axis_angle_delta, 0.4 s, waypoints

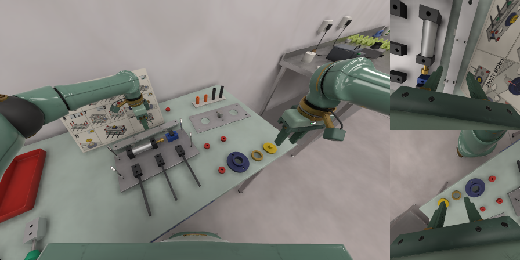R 390 -298 210, 0 0 -100, -15 99 0, 43. L 575 250 101, -1 1 -100, 85 53 0, 56. Base. Head 0 49. Camera 133 0 554, 66 0 -75, 0 -100 0

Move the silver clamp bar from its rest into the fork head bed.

right position: 0.0 0.0 0.0
left position: 0.0 0.0 -7.4; rotation: -0.97 -0.11 0.21 0.4
base: 0.0 0.0 0.0
